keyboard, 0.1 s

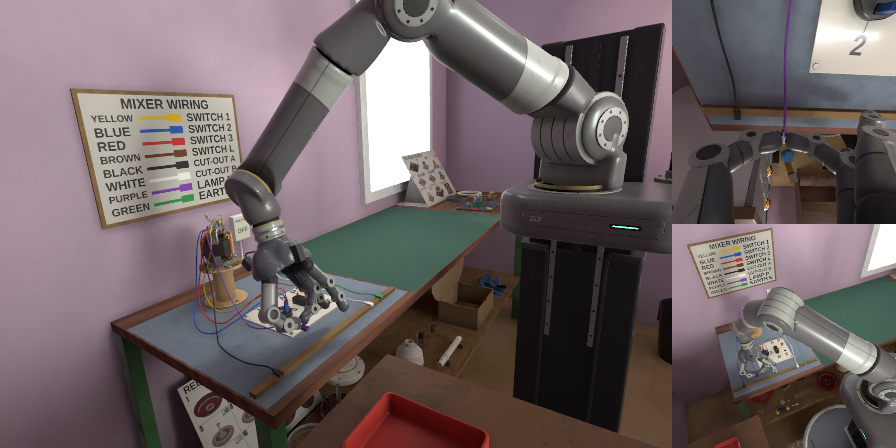R -90 356 643, 25 95 -17, 60 -2 80, 3, tips 0 -14 159, 30 105 172, 0 12 160, -30 95 176. Base. Camera 424, -2 25 97, 100 7 0

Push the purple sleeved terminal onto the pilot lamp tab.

> d1 r11 w18 i2 j3 x3
